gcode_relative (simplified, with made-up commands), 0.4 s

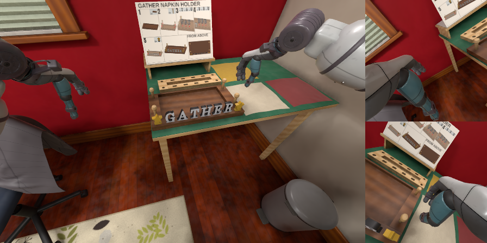R 733 -429 130, 0 1 -100, 100 1 0, 35, tips 21 30 153, 30 86 154, 6 86 154. L 730 279 135, 0 0 -100, -100 0 0, 119, tips 22 14 152, 30 -130 154, 6 -130 154. Base. Camera 256 -18 460, 65 -15 -75, -23 -97 0

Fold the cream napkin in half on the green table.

T1 G91 G1 X44.8 Y-50.9 Z-13.7 A-0.1 B-0.8 C-0.4 S36.5
